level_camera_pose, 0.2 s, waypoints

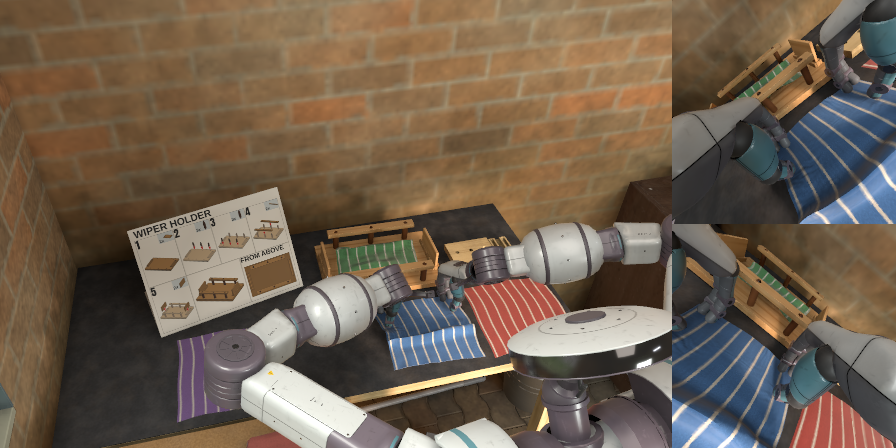R 308 1241 1172, 0 100 -2, -37 2 93, 25, tips 22 35 153, 30 79 155, 6 81 154. L 131 1240 1119, -1 100 -2, 8 -2 -100, 26, tips 21 -34 154, 30 -80 155, 6 -81 155. Base. Camera 1261, -1 63 77, 100 1 0
R577810543500600498463502593025t500500500i500500500m500500500 L533810530499600498508498400026t500500500i500500500m500500500 B500500500

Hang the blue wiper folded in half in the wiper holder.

R577811545500600498464502593029t499500500i500508501m499502502 L532811533499600498508498400027t500496499i500494502m500499501
